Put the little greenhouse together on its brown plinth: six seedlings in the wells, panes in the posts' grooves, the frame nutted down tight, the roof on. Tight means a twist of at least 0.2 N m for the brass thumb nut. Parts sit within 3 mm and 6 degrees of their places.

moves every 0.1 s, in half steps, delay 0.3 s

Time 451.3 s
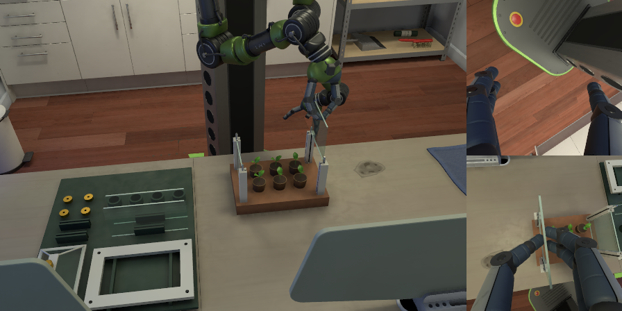C539 R553659487492584446401487495000t500493645i512507646m488507646e482647568 L566770634469594514414466538126t500575645i512426647m488426647e560648636

hold
R500500502
R500502502
R499504502
R499506502
R499506502
R499506502
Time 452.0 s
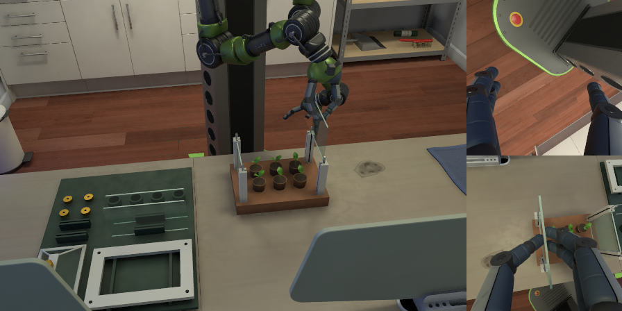C539 R553660487492584446401487495000t500493645i512507646m488507646e482647568 L566770634469594514414466538126t500575645i512426647m488426647e560648636

R498508500
R498508500
hold
R499500502
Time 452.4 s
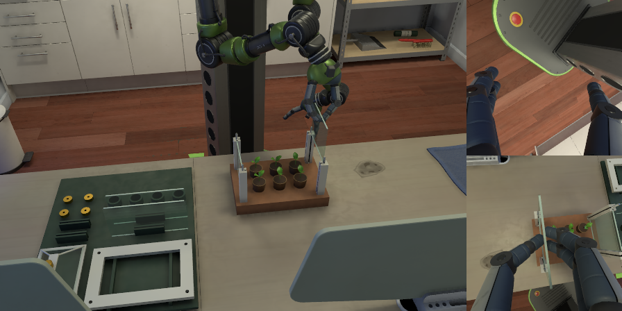C539 R553661487492584446401487495000t500493645i512507646m488507646e481647568 L566770634469594514414466538126t500575645i512426647m488426647e560648636

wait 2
R499510502
R499524502
R498540500
R498550500500500498500
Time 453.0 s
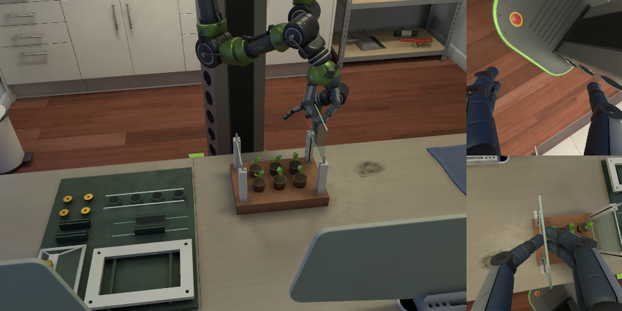C539 R553662487492584446401487495000t500493645i512507646m488507646e481647569 L566770634469594514414466538126t500575645i512426647m488426647e561648636

R496558501
R497562503
R499564502
R499564502
